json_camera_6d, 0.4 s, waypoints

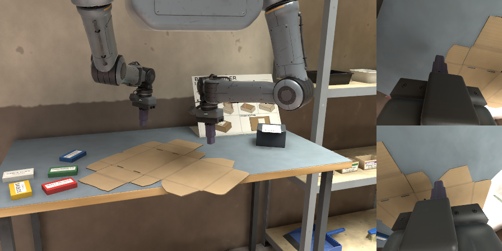R 87 57 1307, 7 98 21, 81 7 -58, 0. L -196 -10 1494, -8 95 30, 81 23 -53, 0. Base. Camera 467, 0 -97 -26
{"right": {"position": [0.087, 0.057, 1.307], "rotation": [0.578, -0.211, 0.788, 0.813, 0.069, -0.578], "gripper": 0.000}, "left": {"position": [-0.196, -0.010, 1.494], "rotation": [0.575, -0.206, 0.792, 0.815, 0.234, -0.531], "gripper": 0.000}, "base": [0.000, 0.000, 0.000]}

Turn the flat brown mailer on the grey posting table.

{"right": {"position": [0.084, 0.064, 1.309], "rotation": [0.578, -0.211, 0.789, 0.814, 0.069, -0.577], "gripper": 0.000}, "left": {"position": [-0.197, -0.001, 1.494], "rotation": [0.575, -0.206, 0.792, 0.815, 0.235, -0.531], "gripper": 0.000}, "base": [0.000, 0.000, 0.000]}
